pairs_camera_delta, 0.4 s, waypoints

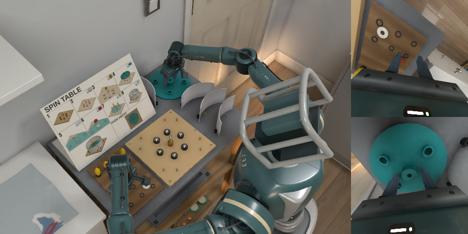R -26 -177 1702, -15 50 85, -68 58 -46, 56. L -181 276 1308, -2 61 80, -45 71 -55, 41. Base. Camera 1282, 2 -60 -80

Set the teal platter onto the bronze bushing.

R: position x=+0 y=+6 z=+8 | L: position x=+0 y=+0 z=+0 | base forward=+0 left=+0 turn_left=+0.0
